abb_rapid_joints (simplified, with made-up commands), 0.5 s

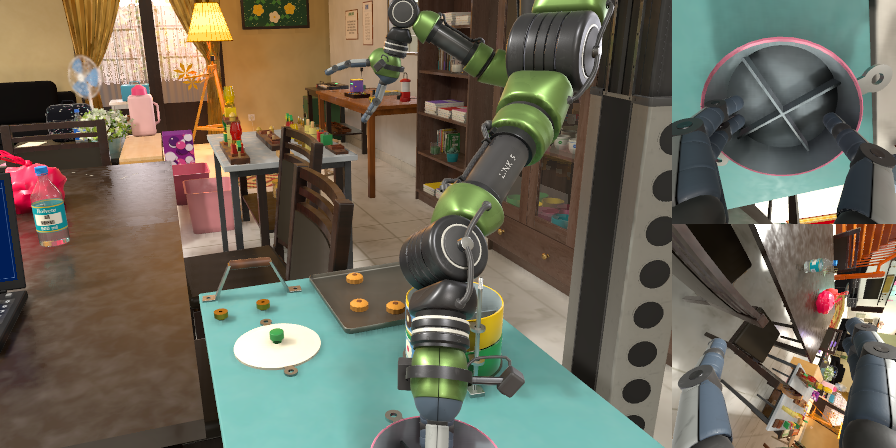R joints 12 -13 135 0 -109 0, 475 -304 1147, 79 -17 -59, 58 -12 80, 126, tips 0 -75 146, 12 74 147, -12 74 147. L joints 48 32 29 -39 -30 -121, 436 671 834, 0 0 -100, 21 98 0, 88, tips 0 53 146, 12 -51 147, -12 -52 147. Torso joints 816. Base. Camera 546 1179 1288, -2 -95 -31, -100 3 -3
T_ROB_R: MoveAbsJ [12.1,-12.6,135.1,0.0,-108.9,0.0], v10, fine, tool0;
T_ROB_R: g_MoveTo 126.1;
T_ROB_R: Set_thumb [0.0,-74.9,145.6];
T_ROB_R: Set_index [11.5,73.7,146.7];
T_ROB_R: Set_middle [-11.5,73.7,146.7];
T_ROB_L: MoveAbsJ [48.2,31.7,29.0,-39.4,-30.2,-121.0], v10, fine, tool0;
T_ROB_L: g_MoveTo 87.7;
T_ROB_L: Set_thumb [0.0,53.3,146.0];
T_ROB_L: Set_index [11.5,-51.4,146.8];
T_ROB_L: Set_middle [-11.5,-51.6,147.1];
Set_torso [816.3];
Set_base [0.0,0.0,0.0];

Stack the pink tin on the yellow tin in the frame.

T_ROB_R: Set_index [11.5,73.6,146.8];
T_ROB_R: Set_middle [-11.5,73.6,146.8];
T_ROB_L: MoveAbsJ [48.4,30.6,31.9,-37.3,-31.6,-123.5], v30, fine, tool0;
T_ROB_L: g_MoveTo 116.3;
T_ROB_L: Set_thumb [0.0,68.3,143.0];
T_ROB_L: Set_index [11.5,-66.6,144.7];
T_ROB_L: Set_middle [-11.5,-65.3,145.0];
